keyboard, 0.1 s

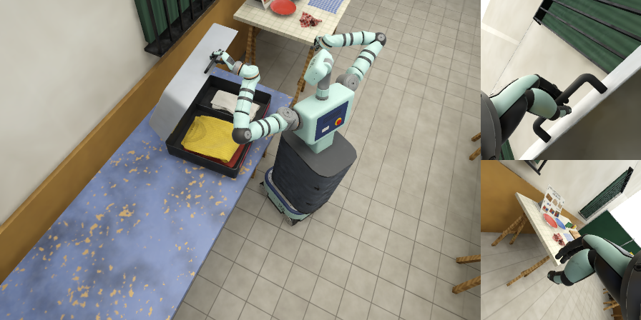R 525 1268 1595, 0 97 26, 0 -26 97, 26, tips 13 20 104, 18 58 105, 4 59 105. L -94 1001 1152, -84 43 34, 40 90 -16, 5, tips 13 -30 104, 18 -47 105, 4 -49 105. Base. Camera 1536, 3 86 51, 100 -4 0

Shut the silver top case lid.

L> d6 f4 s2 x1
